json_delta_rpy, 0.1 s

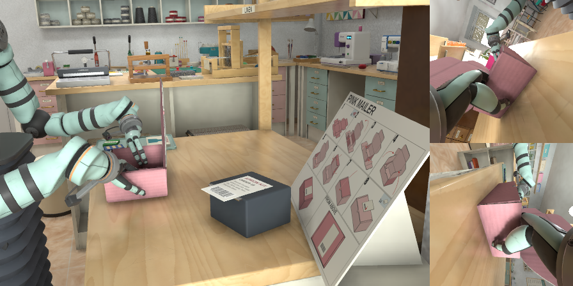R 443 -107 805, 65 16 -74, 2 97 24, 5, tips 14 32 104, 17 49 105, 4 51 105. L 447 106 803, 31 -38 -87, 0 92 -40, 5, tips 12 -30 103, 18 -48 103, 4 -49 104. Base. Camera 458 -1001 1142, 17 95 -26, 98 -18 -3

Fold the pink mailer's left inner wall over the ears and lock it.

{"right": {"grip": 0.00}, "left": {"position": {"x": 0.1, "y": -0.2, "z": -2.2}, "rotation": {"roll": 2.4, "pitch": -2.1, "yaw": 0.5}, "grip": 0.00, "thumb": {"thumb_x": 0.0, "thumb_y": 3.9, "thumb_z": 2.0}, "index": {"index_x": 0.3, "index_y": -2.9, "index_z": 1.2}, "middle": {"middle_x": -0.2, "middle_y": -1.9, "middle_z": 0.0}}}
